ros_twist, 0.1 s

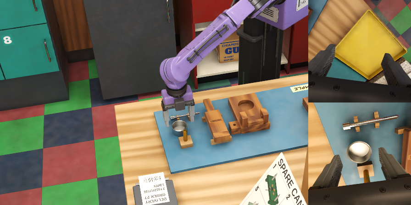R 180 -769 950, 0 1 -100, 50 87 0, 74. L 478 -79 1150, 0 0 -100, 0 100 0, 94. Base. Camera 1167 -1580 2114, -62 45 -65, 65 76 -9

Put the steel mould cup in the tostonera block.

right_twist: {linear: {x: 0.009, y: 0.001, z: -0.054}, angular: {x: 0.00, y: 0.00, z: 0.00}}
right_gripper: {position: 0.074}
left_twist: {linear: {x: 0.000, y: 0.000, z: 0.000}, angular: {x: 0.00, y: 0.00, z: 0.00}}
left_gripper: {position: 0.094}
cmd_vel: {linear: {x: 0.000, y: 0.000}, angular: {z: 0.00}}
